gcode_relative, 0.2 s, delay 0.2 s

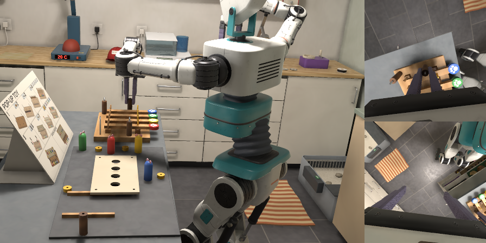R 346 -371 312, 0 0 -100, 0 100 0, 128. L 554 88 91, 0 1 -100, -82 -58 0, 21. Base. Camera -763 1410 693, 57 -75 -35, -78 -63 7

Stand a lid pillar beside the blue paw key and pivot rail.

T2 G91 G1 X0.0 Y0.1 Z-2.0 A0.0 B0.0 C0.0 S37.9
